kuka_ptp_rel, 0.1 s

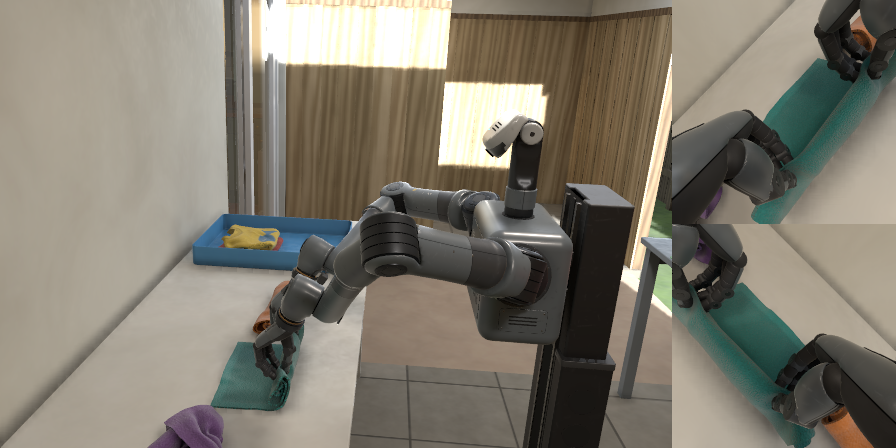R joints 70 59 -82 113 58 -57 62, 565 -79 877, -20 1 -98, 94 29 -19, 3, tips 17 38 123, 24 57 124, 6 58 124, -13 52 121. L joints 105 57 -124 115 64 -34 81, 558 90 875, -21 0 -98, -95 25 20, 4, tips 17 -37 123, 24 -57 124, 6 -58 124, -13 -53 121. Torso joints 628. Base. Camera 321 1264 1605, 10 -95 -30, -99 -11 3

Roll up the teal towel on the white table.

R: PTP_REL {A1 0.01, A2 0.05, A3 0.01, A4 0.13, A5 -0.06, A6 -0.05, A7 0.09}
R: GRIP(0.0)
R: SET_thumb({thumb_x -0.5, thumb_y -4.6, thumb_z 2.6})
R: SET_index({index_x 0.0, index_y 2.5, index_z 1.1})
R: SET_middle({middle_x 0.0, middle_y 1.0, middle_z 0.6})
L: PTP_REL {A1 0.02, A2 0.11, A3 0.00, A4 0.14, A5 -0.12, A6 -0.04, A7 0.08}
L: GRIP(0.0)
L: SET_thumb({thumb_x -0.5, thumb_y 4.2, thumb_z 2.6})
L: SET_index({index_x 0.0, index_y -2.5, index_z 1.6})
L: SET_middle({middle_x 0.0, middle_y -1.4, middle_z 0.5})
